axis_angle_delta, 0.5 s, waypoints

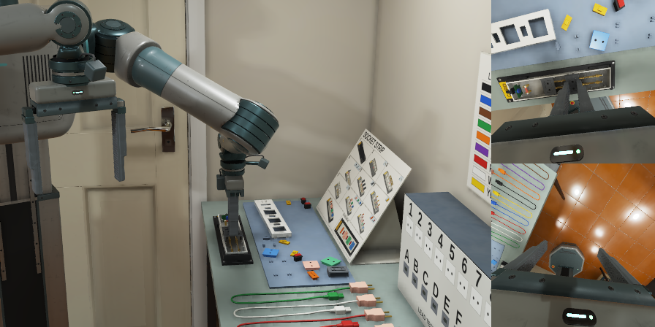R 626 -14 434, 0 0 -100, 0 -100 0, 128. L 138 545 53, 0 0 -100, 92 -39 0, 19. Base. Camera 1716 -318 803, -83 47 -30, 49 87 1

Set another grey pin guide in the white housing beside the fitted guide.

right position: 0.0 0.0 0.0
left position: 0.0 0.0 -0.7; rotation: -0.50 -0.85 -0.16 0.1; gripper: 1.4
base: 0.0 0.0 0.0
